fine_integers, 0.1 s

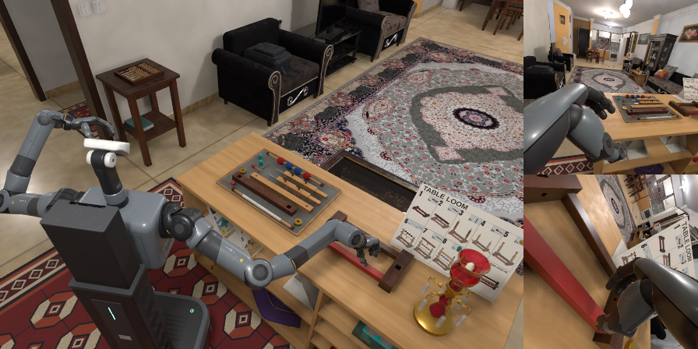R 206 -892 75, -24 -37 -90, 84 -55 0, 45, tips 17 16 123, 26 78 125, 6 78 124, -13 40 67. L 430 253 360, -23 -72 -66, -88 45 -18, 55, tips 17 -11 124, 27 -83 125, 6 -83 125, -16 -83 121. Base. Camera -656 -568 1223, 74 10 -66, 15 -99 2
20624,-89221,7510,25231,13582,-5794,4541,1705,1603,12341,2638,7802,12456,560,7786,12448,-1309,4007,6669,43012,25306,35957,11778,-21095,7450,5539,1701,-1084,12395,2681,-8269,12483,560,-8277,12468,-1581,-8291,12106,0,0,0

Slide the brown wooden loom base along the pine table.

20601,-89169,6998,25229,13581,-5786,4582,1709,1582,12341,2628,7850,12463,560,7830,12476,-1311,4007,6679,43021,25301,35954,11777,-21097,7451,5555,1709,-1051,12396,2674,-8291,12483,560,-8333,12459,-1582,-8353,12106,2,0,-6
